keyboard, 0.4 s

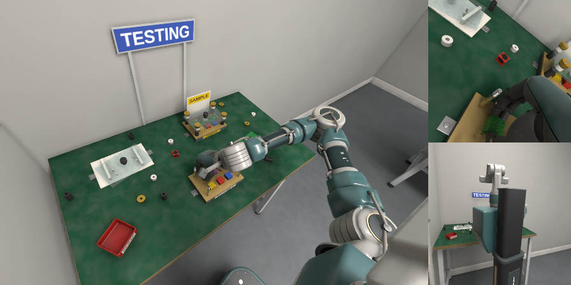R 37 629 392, -1 100 -7, -60 5 80, 19, tips 15 28 124, 24 62 125, 7 62 126, -10 43 56, -22 42 51. Base. Camera 1460, 9 75 66, 99 -12 0

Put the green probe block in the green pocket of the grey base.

> d1 f5 w5 i1 e1 x15
